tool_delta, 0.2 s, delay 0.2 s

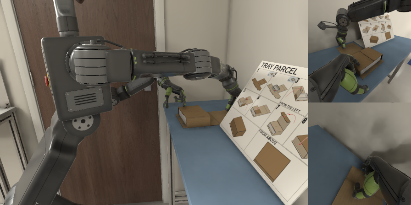R 389 355 880, -10 99 0, 99 10 11, 29, tips 16 16 107, 16 77 108, 6 44 74, -10 40 66, -21 39 59. L 91 306 897, -7 79 -61, -96 12 27, 47, tips 15 -4 124, 16 -88 124, 6 -44 75, -10 -41 66, -22 -39 60. Base. Camera 354, -2 30 95, 100 5 0

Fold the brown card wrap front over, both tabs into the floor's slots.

R500499503500500500500t500500500i500500500m500500500r500500500l500500500 L494503514498500499501t500500500i498498500m500500500r500500500l500500500 B500500500
